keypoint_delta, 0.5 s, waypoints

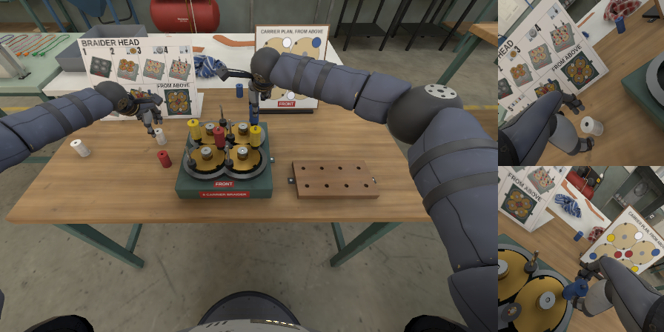R 18 418 568, -1 100 0, -5 0 100, 25, tips 15 26 124, 24 66 125, 7 65 125, -10 43 56, -22 42 51. L -337 495 569, 1 100 0, 4 0 -100, 54, tips 15 -12 124, 23 -81 126, 6 -81 125, -10 -40 66, -21 -39 59. Base. Head 0 52. Camera 570, 0 78 62, 100 0 0

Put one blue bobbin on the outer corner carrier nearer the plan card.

R500500500500501513501501486t501503500i500499500m500499500r500500500l500500500 L500510500498501509499501490t500495500i500505500m501504501l500500500 B500500500
